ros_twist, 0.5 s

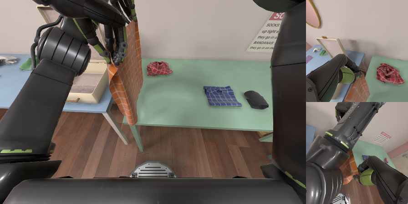R 348 111 585, 3 2 -100, 76 -65 0, 0, tips 15 43 125, 21 52 126, 5 49 125, -12 46 122, -28 49 110. L 677 91 589, 23 -26 -94, -75 -66 0, 0, tips 19 -42 125, 22 -54 127, 7 -44 123, -13 -47 121, -28 -49 110. Base. Head 0 52. Camera 98 1 720, 61 0 -79, 0 -100 0

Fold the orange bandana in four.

right_twist: {linear: {x: 0.000, y: 0.000, z: 0.000}, angular: {x: 0.00, y: 0.00, z: 0.00}}
right_gripper: {position: 0.000}
right_thumb: {thumb_x: 0.000, thumb_y: 0.000, thumb_z: 0.000}
right_index: {index_x: 0.000, index_y: 0.000, index_z: 0.000}
right_middle: {middle_x: 0.000, middle_y: 0.000, middle_z: 0.000}
right_ring: {ring_x: 0.000, ring_y: 0.000, ring_z: 0.000}
right_little: {little_x: 0.000, little_y: 0.000, little_z: 0.000}
left_twist: {linear: {x: 0.000, y: 0.000, z: 0.000}, angular: {x: 0.00, y: 0.00, z: 0.00}}
left_gripper: {position: 0.000}
left_thumb: {thumb_x: 0.000, thumb_y: 0.000, thumb_z: 0.000}
left_index: {index_x: 0.000, index_y: 0.000, index_z: 0.000}
left_middle: {middle_x: 0.000, middle_y: 0.000, middle_z: 0.000}
left_ring: {ring_x: 0.000, ring_y: 0.000, ring_z: 0.000}
left_little: {little_x: 0.000, little_y: 0.000, little_z: 0.000}
cmd_vel: {linear: {x: 0.000, y: 0.000}, angular: {z: 0.000}}
head: {pan: 0.00, tilt: 0.00}
